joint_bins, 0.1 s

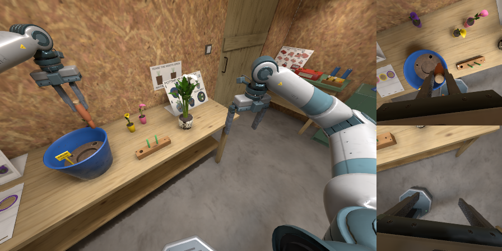R joints 70 59 -49 122 -86 115 -121, 490 -351 283, 0 0 -100, 0 -100 0, 128. L joints 103 39 -88 68 -84 103 -137, 718 347 359, -1 -1 -100, 22 -97 1, 32. Torso joints 724. Base. Camera 138 -20 676, 73 -17 -67, -23 -97 0

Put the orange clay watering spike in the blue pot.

128 128 128 128 128 128 128 255 127 128 128 122 127 128 124 45 128 128 128 128
